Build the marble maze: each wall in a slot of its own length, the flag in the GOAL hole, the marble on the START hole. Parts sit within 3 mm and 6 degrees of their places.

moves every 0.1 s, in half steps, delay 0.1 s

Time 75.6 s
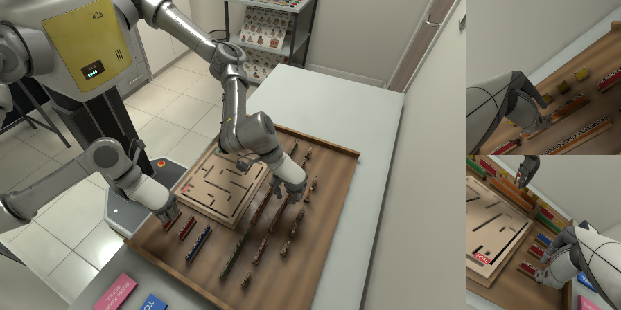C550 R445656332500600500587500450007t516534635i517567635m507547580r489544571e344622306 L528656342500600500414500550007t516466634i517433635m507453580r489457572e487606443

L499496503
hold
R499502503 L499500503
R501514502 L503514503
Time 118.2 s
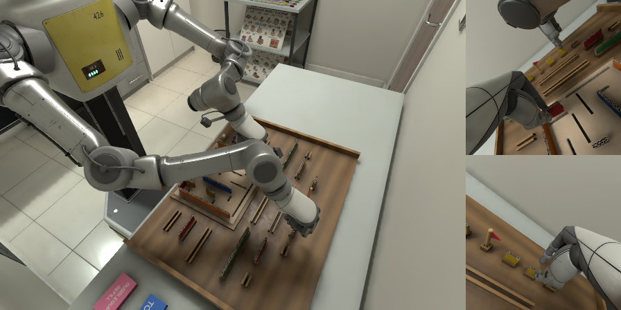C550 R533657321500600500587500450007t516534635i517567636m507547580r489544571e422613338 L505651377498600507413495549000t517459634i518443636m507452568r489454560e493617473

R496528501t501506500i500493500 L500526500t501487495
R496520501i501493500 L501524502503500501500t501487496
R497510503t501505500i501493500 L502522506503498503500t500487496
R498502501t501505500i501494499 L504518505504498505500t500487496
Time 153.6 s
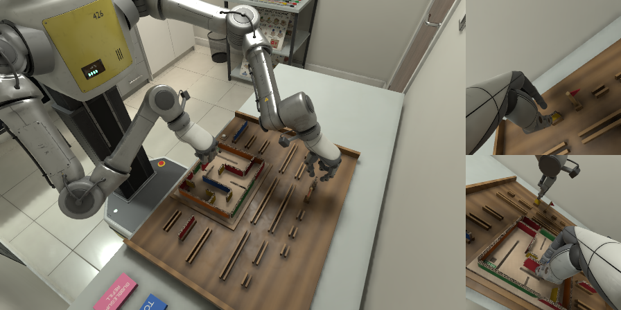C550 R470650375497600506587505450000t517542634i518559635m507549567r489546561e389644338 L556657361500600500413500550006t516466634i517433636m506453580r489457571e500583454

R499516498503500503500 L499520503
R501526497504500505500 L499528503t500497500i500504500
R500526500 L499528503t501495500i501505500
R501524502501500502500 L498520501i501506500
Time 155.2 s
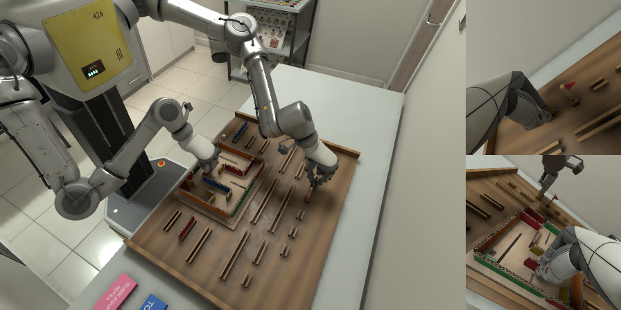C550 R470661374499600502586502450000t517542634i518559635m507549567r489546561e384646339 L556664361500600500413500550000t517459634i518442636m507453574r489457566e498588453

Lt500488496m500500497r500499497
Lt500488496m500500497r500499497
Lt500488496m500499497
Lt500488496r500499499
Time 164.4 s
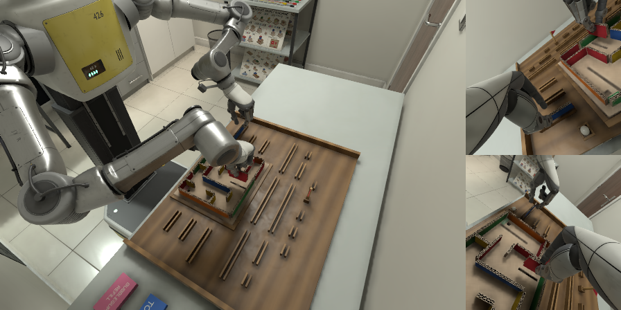C550 R495650362501600493550505587000t517543634i518560635m507549568r489546560e402609315 L498656423500600500414500550007t516466634i517433636m507452580r489456571e496600523

Rt501512496
Rt501512496
R497500499t501512496 L497500499
R496512499501502497500t501512496 L498514501
R495524497503502497500t501512496 L501528502499498498500t500499500i500502500
R496528499t501512496 L499530503t500496500i500506500
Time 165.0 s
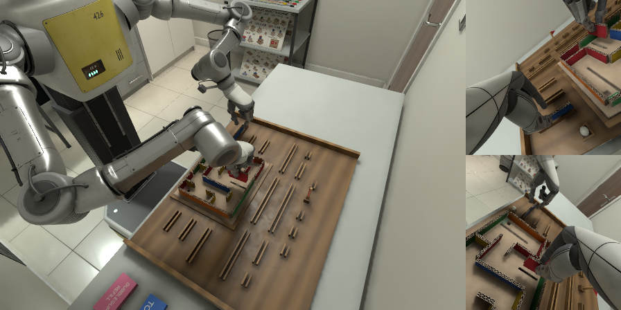C550 R495651361502600494550505586000t517543634i518560635m507549568r489546560e401609315 L498657423500600500414500550007t516466634i517433636m507452580r489456571e496601523

R497526499t501512496 L498524501
R500524500496500501500t501512496 L498516501t501496500i501506500
R504520501495502504500t501512496 L498508501t501496500i501506500
R503512501494502502500t501512496 Li501506499
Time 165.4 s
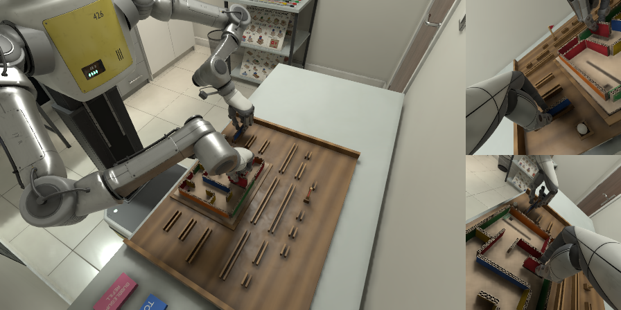C550 R494657361502600494550504586000t517543634i518560635m507549568r489546560e400612316 L498663423500600500413500549000t517462634i517439636m507452580r489456571e494605523

R500508500498500501500t501512496 Lt501496500
R497504503t501512496 Lt500496499i500505498
R497502505t501512496 Lt501491497i502510497m500501497r500500498
R496502506502500499500t501512496 Lt501488495i502514495r500500497
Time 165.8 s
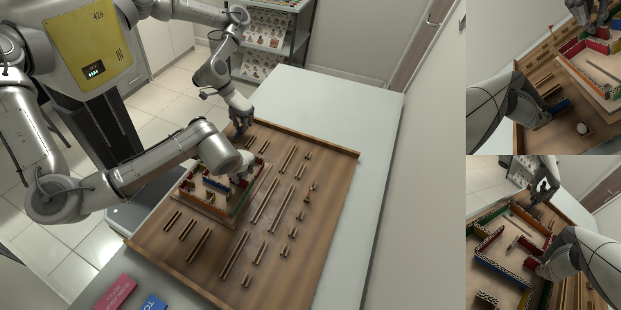C550 R495660361500600492551507586000t517544634i518560635m507549568r489546560e401613317 L498663423500600500413500549000t517460635i518442636m507452580r489456571e494605523

R496502501506500498500t501512496 Lt501488496m500500496r500500497
R496504495514500497500t501512496 Lt501487496i502514495m500500497r500500497
R497506491518500498500t501512496 L497498499t501487496m500500497r500500497
R496510489518500496500t501512496 Lt501487496m500500497r500500497
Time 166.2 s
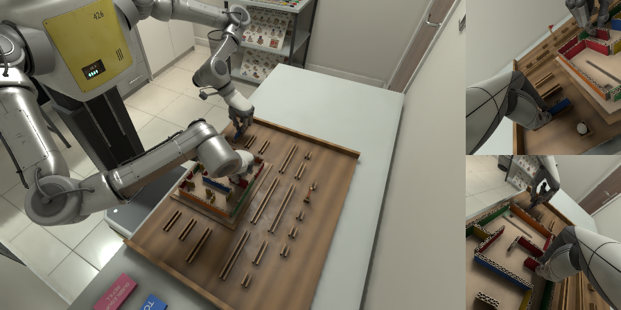C550 R495660362501600497551502586000t517543634i518560635m507549568r489546560e400614317 L498663423500600500413500549000t517459634i518443636m507453575r489456567e494605523

R497510491513500496500t501512496 Lt501487496m500500497r500499497
Rt501512496 Lt501487496m500500497r500499497
Rt501512496 Lt501487496m500500497r500499497
Rt501511496 Lt501487495m500500497
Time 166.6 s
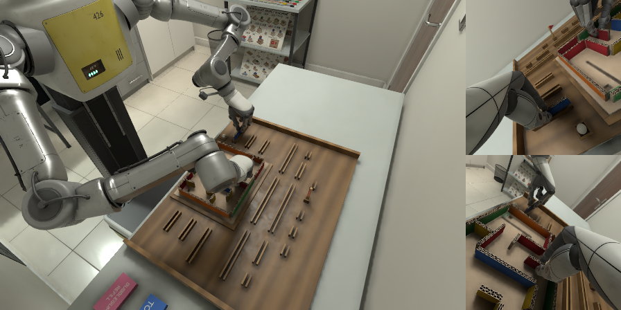C550 R495662360504600506551493586000t517544634i518560635m507549568r489546560e397616317 L498663423500600500413500549000t517459634i518443636m507453572r489455563e494605523

Rt501511496 Lt501487495m500499497r500499498
Rt501509497i501491497 L498496501t501487496
R497500499500500500500t500503499i500497499 L497482499500502500500t501487496m500499499r500499499
Rt500499500i500501500 L497462497500506500500t501487496e512470498
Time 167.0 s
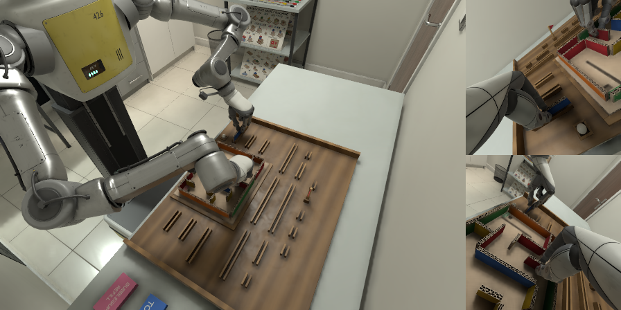C550 R495662360504600506551493586000t517544634i518560635m507549568r489546560e397616317 L498663423500600500413500549000t517459634i518443636m507452568r489454561e494605523

R497498499 L494440489501516502500t501487495
Rt500499500i500501500 L491430480501526502500t501487495
R498498501t500499500 L487442467501542504500t501487496
R498496501t500497500i500503500 L483466455501556504500t501487496
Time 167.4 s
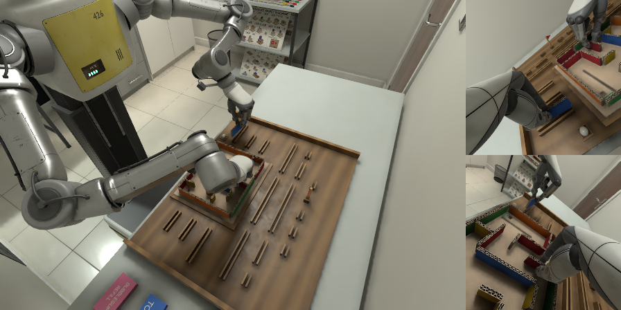C550 R495662360503600506551493586000t517542634i518562635m507549568r489546560e397616317 L497653421500600500419500558000t517459634i518443636m507452568r489454560e497597523

R500482500500502500500i500503500 L480486446501570504500t501487496
R504462499500504500500t500497500m500500502r500499502 L476496441502578506500t501487495e521456470
R515438495500514500500t499496500i499501500r500499505 L475498437500582506500t501487495e525448456
R529426492500526500500m500499507r500498508 L476498436500582506500t501487496
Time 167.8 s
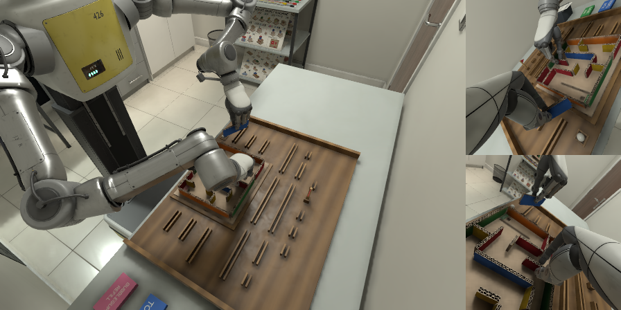C550 R495659360503600506552493585001t517539634i518565635m507549568r489546560e398615316 L493649410497600503453496588000t517459634i518443636m507452568r489454560e501589519

R546438487499542503500t499496500i499501500m500499504r500498507 L476498436500582506500t501487496
R562462483499556503500m500499507r500499505 L476498436500582506500t501487496
R578484480499568503500i500501500m500500506r500500503 L478498440500574506500t501487495
R588494479499578503500m500500506r500500502 L480498448499564504500t501487495
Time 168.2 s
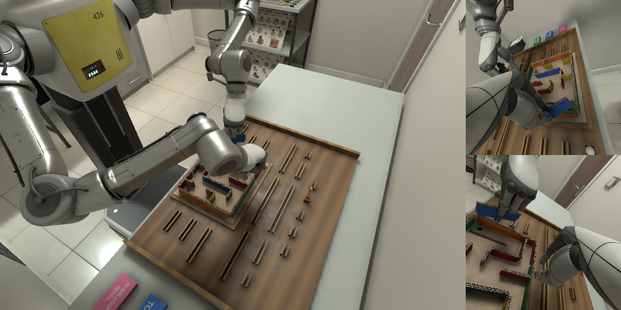C550 R505647357503600505573495568006t516535634i517566635m507547574r489544569e402610316 L489649398496600506510494599000t517459634i518443636m507452568r489454560e506577505

R592498478499582503500m500500502 L485498461501550504500t501487496
R594498477496582501500m500500501 L487500473501538502500t501487496
R594498477496582501500 L490504484501522502500t501487496
R592500480496582501500 L494506494500510500500t501487495
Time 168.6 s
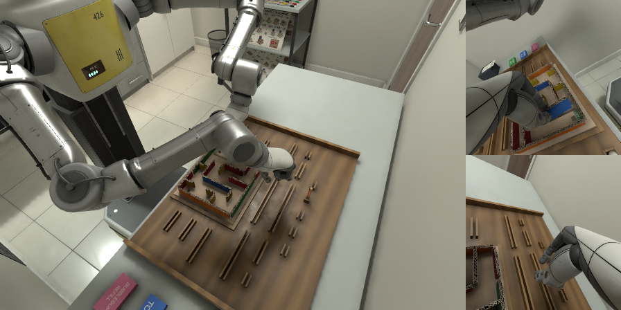C550 R523646352502600503598498519006t516534634i517567635m507547579r489544571e413611326 L486649389496600508546495589000t517459634i518443636m507452568r489454560e508572490

R584500480494574502500 Lt501487495
R573500484494566502500 Lt501487496
R554500486496552501500 L498500501t501487496
R539502489496538499500 Lt501487496
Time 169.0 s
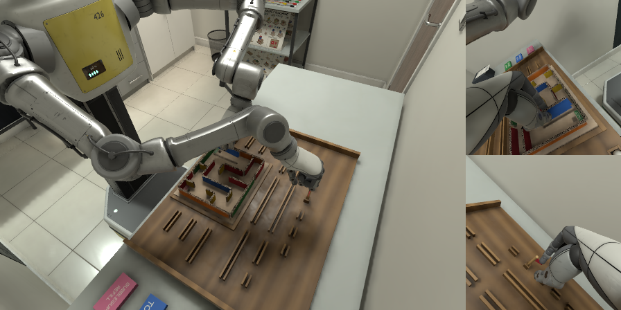C550 R541647347500600502595501468007t516534634i517567635m507547580r489544571e429607343 L485650388496600508550495586000t517459634i518443636m507452568r489454560e508572488

R521504493496522499500 Lt501487495
R508506497497510499500 Lt501487495
R497506499 Lt501487496
Lt501487496
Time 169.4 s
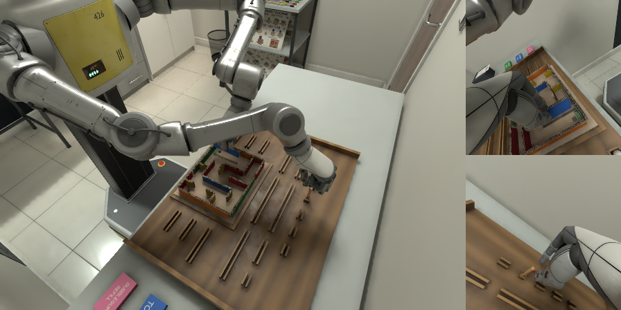C550 R547648346499600500587501451007t516534634i517567635m507547580r489544571e436602353 L485651388496600508550495587000t517459634i518443636m507452568r489454560e508573488

Lt501487496
Lt501487495
Lt501487495
Lt501487496
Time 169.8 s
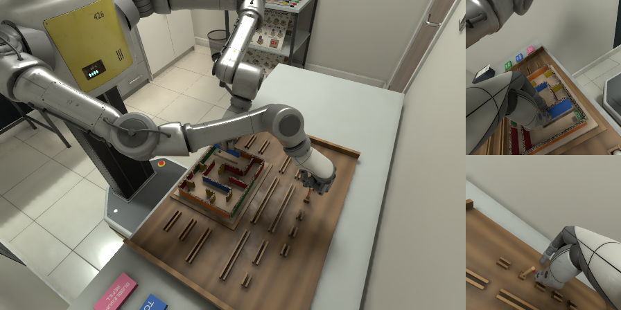C550 R547648346500600500587500451007t516534634i517567635m507547580r489544571e435603353 L485651388496600508550495587000t517459634i518443636m507452568r489454560e508573488

Lt500487496
R494498500 Lt500487496
Lt500487495
Lt500487495
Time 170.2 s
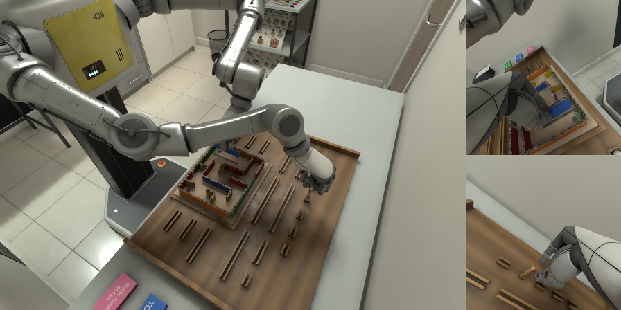C550 R547648346500600500587500451007t516534634i517567635m507547580r489544571e435603353 L485651388496600508550495587000t517459634i518443636m507452568r489454560e508573488

Lt500487495
Lt500487496
R496506499 L496504499499498503500t500487496
R496522499 L495516497495496504500t500487496
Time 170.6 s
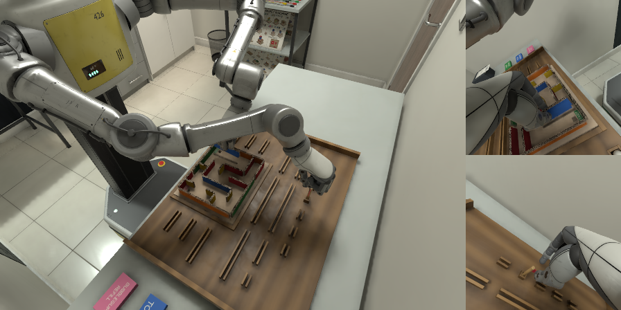C550 R547648346500600500587500451007t516534634i517567635m507547580r489544571e435603352 L485651388496600508550495587000t517460634i518443636m507452568r489454560e508573488

R496532499t501504500i500497500 L495526497495496504500t500487495
R496530499t501505500i500496500 L496528499t500487495
R496520499t501505500i500496500 L494524500502500499500t500487495
R496510499t501504500i501495500 L489520499506500498500t500487496
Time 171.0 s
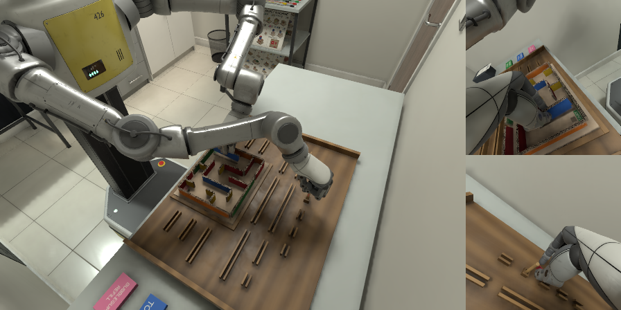C550 R547654346500600500587500450001t516538634i517564635m507547580r489544571e435605354 L485656388494600506548498588000t517459634i518443636m507452568r489454560e507577489

R496504501t501504500i501495500 L489514499505500496500t500487496
Rt501504500i501495500 L494508500t500487496
Rt501504500i500495500 L496506499t500487495
R496496499 L497504497t500487495
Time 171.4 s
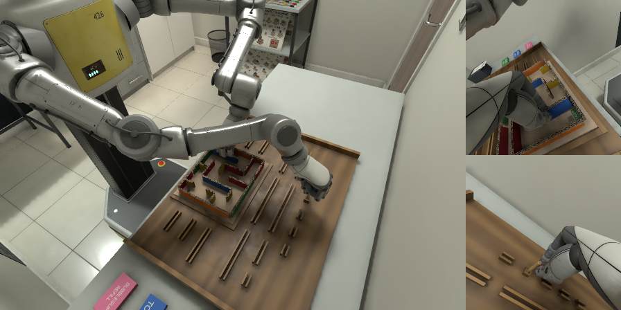C550 R547656346500600500587500451000t517542634i518559636m507547580r489544571e435606355 L484659388495600509548495588000t517460634i518443636m507452568r489454560e507578487

Rt500504499i500495498 L497502497t500487495
Rt501508497i502491496m500500497r500500497 L499500496498500501500t500487496
Rt501509496 L499502498494500502500t500487496
Rt501511496i502490496m500500496r500500497 L501502502492500503500t500487496
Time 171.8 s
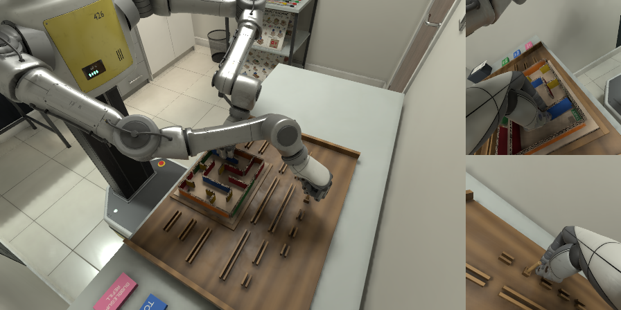C550 R547656346500600500587500451000t517544634i518557635m507547578r489544569e435606355 L484660387495600508548496588000t517459634i518443636m507452568r489454560e507579486

Rt500510497m500500497r500500497 L501506504490500501500t500487496
Rt500510498m500500497r500500497 L500508506485500499500t500487496
Rt500509497m500500497r500500497 L497508509482500498500t500487496e497514528
Rt500510497m500500497r500501497 L497508509485500499500t500487496
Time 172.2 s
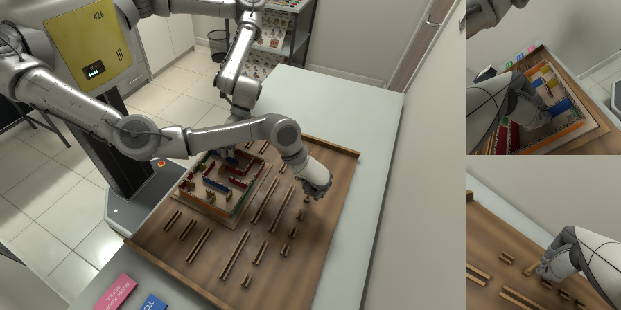C550 R547656346500600500587500451000t517544635i518557635m507547574r489544565e435606355 L484661388494600499548504588000t517459634i518443636m507452568r489454560e507582491

Rt500509497m500500497r500501497 L496506508489500499500t500487496
Rt500509497m500500497r500501497 Lt500487496
Rt500509497m500500497r500501498 Lt500487496
Rt500509497m500501497 Lt500487496
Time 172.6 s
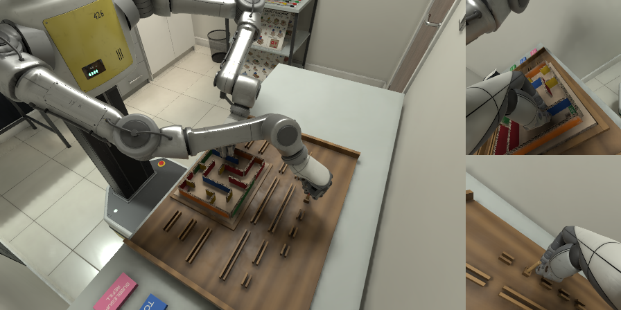C550 R547656346500600500587500451000t517544634i518557635m507547570r489545562e435605355 L484662389495600493548509587000t517459634i518443636m507452568r489454560e506583495

Rt500510497r500502499 Lt500487496
R494488500500498500500t500510497m500501499 L496500499t500494498i501507498
R490472501500494500500t500509497 L496498499t500500499i500501500
R484454503499488503500t500509497 Lt500501500i500499500
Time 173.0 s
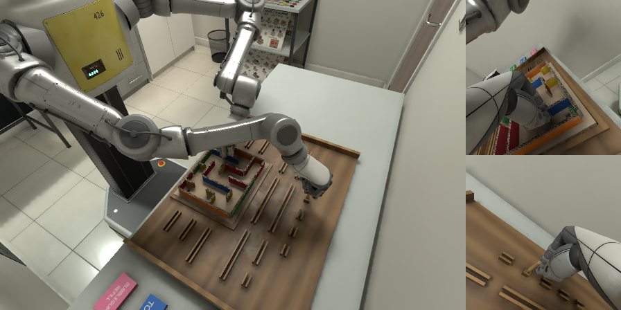C550 R547654346500600500587500451000t517544635i518557635m507548568r489547560e435605354 L484662389494600493548509587000t517459634i518442636m507452568r489454560e506583495

R474440504499480504500t500509497
R465442508500470506500t500510496i501489496 Lt500501500i500499500
R457464510498460507500t501512496i502488496 Li500497500
R447486511497450509500t501513495i502486495e471500446 L498490501502498499500t500503499i499492499m500500501r500500501
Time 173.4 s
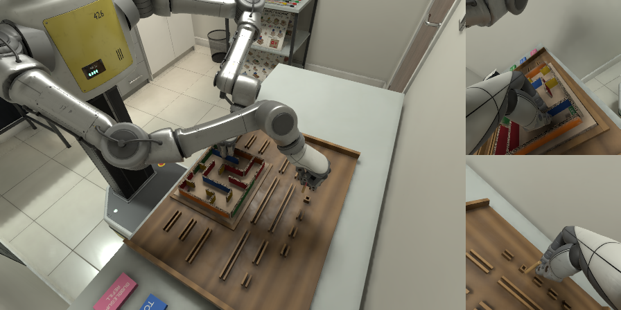C550 R541644347497600499594502466000t517544634i518557635m507549568r489547560e432604346 L484662389494600493548509587000t516463635i518443636m507452568r489454560e506583495

R437496515498442513500t501512496 L498476501t500504500i498484500m500501506r500502505
R427498516499432515500t501512496 L497460505500490500500i499489498r500501506
R418498519499424515500t501513496 L496452512500480500500t500501500i500497499m500501508r500501506
R410496522498416518500t501513495 L494460525502466499500t500502500i499500500r500501506
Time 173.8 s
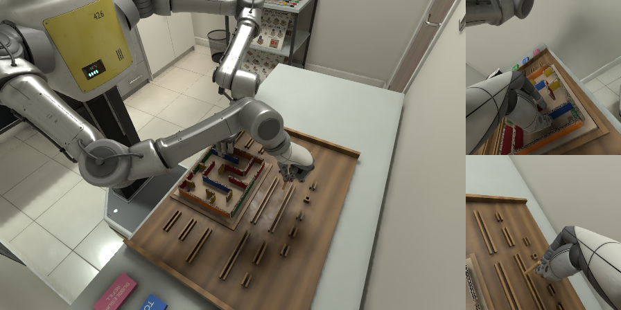C550 R529643350491599493599510508000t517544634i518557636m507549568r489547560e424605335 L484657390495600493544508590008t516466634i517431635m507453573r489455565e506581497

R407498525498412520500t500513495 L492478534504452499500t499505500i499497501m499500505
R407498525498410520500t500513495 L491496543504438501500r500501503
R405500525498408520500t500513495 L491502549504428501500i500497500
R403500524496408520500t500513495 L495500554504420501500m500500501
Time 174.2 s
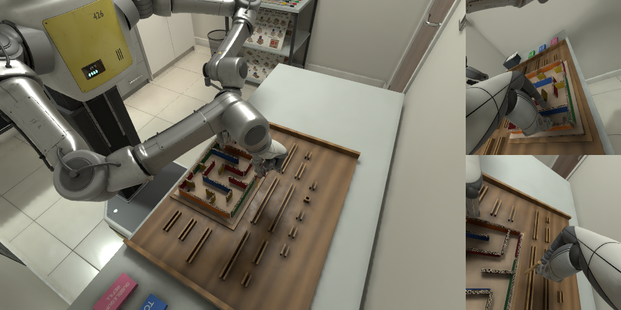C550 R510643354487597482575522563000t517544634i518557636m507549568r489547560e417604325 L483653397497600495509506599013t515470634i516429636m507453579r489457571e504586508

R403498524496408520500t500513496 L493498555504418499500
R403498524496410520500t500513496 L493500553504418499500
R405500524498410520500t500513495 L493502553504418501500
R402500522496410520500t500513495 L494502551506422500500
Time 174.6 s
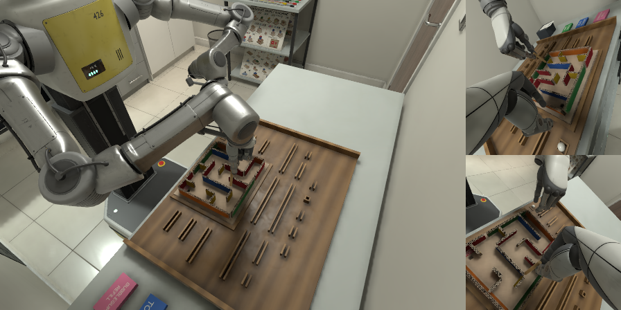C550 R491643359490595470520531593000t517544635i518557636m507549568r489547560e414601321 L483652408499600496454503588014t515471634i516428635m507453580r489457571e497602518

R402500522496410520500t500513495e504464488 L493502547506430500500
R406498521496412520500t500513495e507442483 L494512538506442498500
R411498519496418520500t500513495e511426484 L493528530506456498500
R420500519498428518500t500513496e514436491 L496542520506470498500
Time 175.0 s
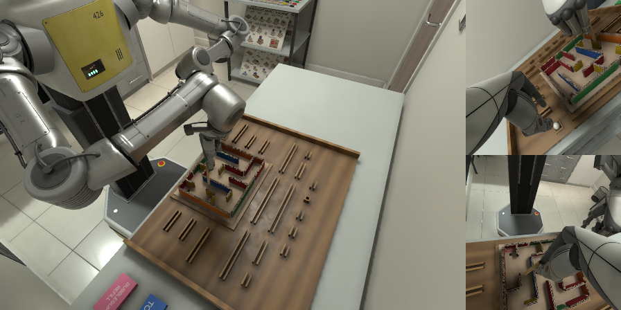C550 R472643363500593464458533585000t517544634i518557636m507549568r489547560e413594317 L482654417500600498419501558014t515471634i516428635m507453580r489457571e493613517

R429498515497436516500t500513496e513440496 L497544511504484501500
R439498514498446513500t500513495e515446501 L497534503
R449498511497456511500t500513495e513448502
R458500508499466509500t500513495e509462501
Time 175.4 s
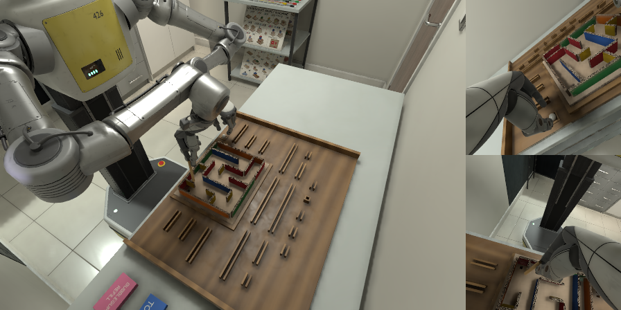C550 R459643366507593463424529558000t517544634i518557636m507549568r489547560e415582315 L482662419500600500413500550014t515471634i516428635m507453580r489457571e489619515

R470500506500474506500t500513495
R480504504499482504500t500513496
R488508502t500513496
R494508502501498502500t499513495
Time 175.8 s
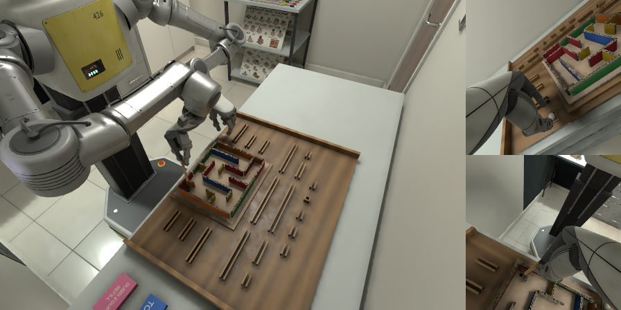C550 R454644367510593464414527543000t517544634i518557636m507549568r489547560e416577315 L482662419500600500413500550014t515471634i516428635m507453580r489457571e489620515

Rt499513495
Rt499513495
Rt499513495
Rt499513495
Rt499513495
Rt499513496
Rt499513496
Rt499513495
Rt499513495
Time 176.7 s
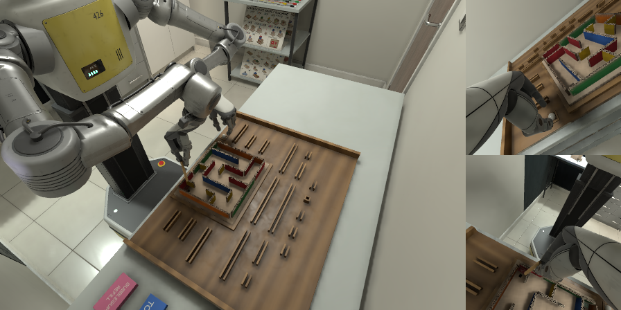C550 R454645368510593464414526544000t517544634i518557636m507549568r489547560e416578315 L482662419500600500413500550014t515471634i516428635m507453580r489457571e489620515

Rt499513495
R500500500t499513495
R499502498t499513495 L498502501
R498514494499502503500t499513495 L499512503
R497526491497504505500t499513496 L501524502t501498500i500502500
R501532489497504505500t499513496 L501526502t501494500i500505500e495506504
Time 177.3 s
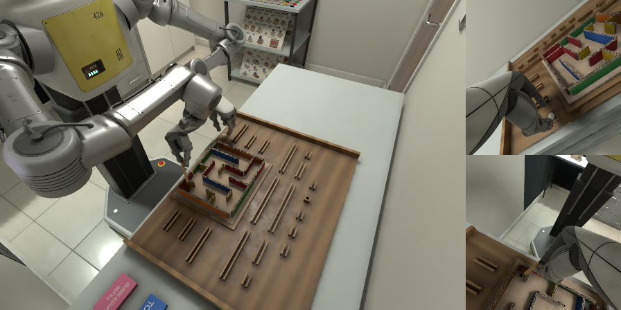C550 R454646367509593464414525544000t517544634i518557636m507549568r489547560e416578316 L482663419500600500413500550014t515471634i516428635m507453580r489457571e489620516

R503530489t499513495 L498522501e497504503
R501526491t499513495 L498514501t501495500i500505500
R498518494t499513495 Lt501496500i501505500
R497510497t499513495 L498502501t501496500i501505500
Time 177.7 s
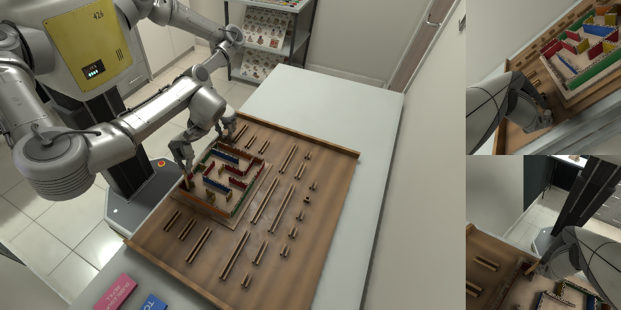C550 R455652365506593463414524545000t517544634i518557636m507549568r489547560e416582316 L482667419500600500413500550006t516465634i517433636m507453580r489457571e488621517

R499504498t499513495 Lt500500499i500502500
R498502501502500499500t498513495 Lt500496498i500505498
R498500501504500501500t498513496 Lt501491497i501510496m500500497r500500497
R500496494514500504500t498513496 Lt501487496i502512495
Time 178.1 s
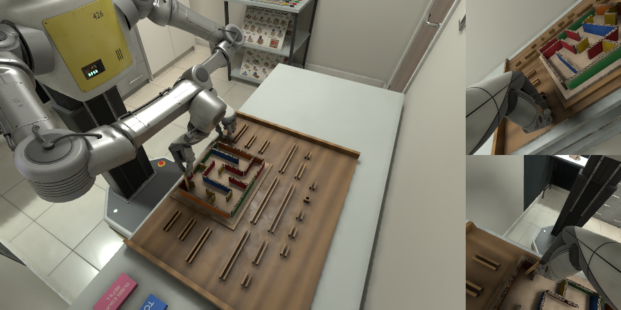C550 R455654365506593463414524545000t517544634i518557636m507549568r489547560e416583316 L482668419500600500413500550004t516464634i517436636m507453580r489457571e488621517

R501494485523500505500t498513495 Lt501487496i502511496m500500496r500500497
R503494478532500508500t498513495 Lt501487497m500500497r500500497
R502496476534500508500t498513495 Lt501488497m500500497r500500497
R501498485523500505500t498513495 L497498499t501488497m500500497r500500497
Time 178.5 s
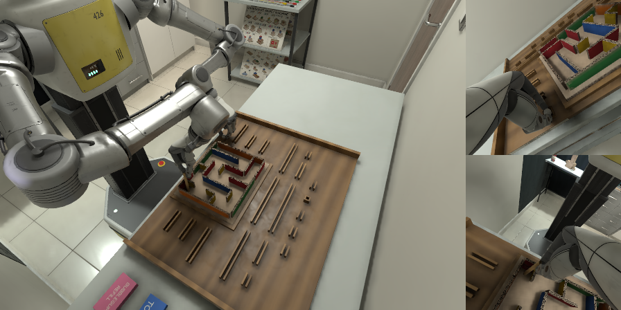C550 R455654363503597477413514548000t517544634i518557636m507549568r489547560e412584313 L482668420500600500413500550002t516463634i517437635m507453576r489457567e487621517

Rt498513495 Lt501488496m500500497r500499497
Rt498513495 Lt501488496m500500497r500499497
R498498501500500500500t498513495 Lt501488496m500500497r500499497
Rt498513495 Lt501488496m500500497r500499498
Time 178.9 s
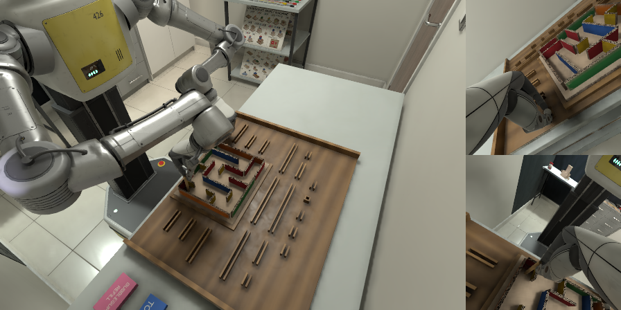C550 R456654361500599487413507549000t517544634i518557636m507549568r489547560e410586312 L482668419500600500413500550002t516463634i517437635m507453572r489456563e488621517

Rt498513496
R498498501501500502500t498512496 Lt501489497i501509497m500499498r500498499
R500500494509500503500t497510496i502489496 Lt501491498i501508498m500499498
R504502486518500504500t497509496i502490496 Lt501492498i501507498
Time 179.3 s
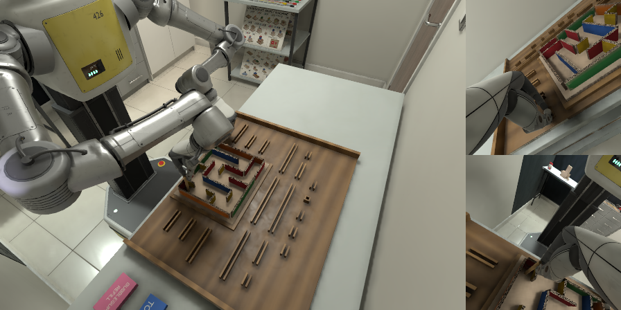C550 R456654361500599487413506549000t517544634i518557636m507549568r489547560e410586312 L482668419500600500413500550002t516463634i517437635m507452569r489454561e488621517

R501506485518500504500t497509497i502491497 Lt501493498i501507498
R499506490511500503500t498506498i501493498 Lt501493498i501506498
R499502496t499503499i500498499 Lt501494498
Rt500499500i499500500 Lm500500501
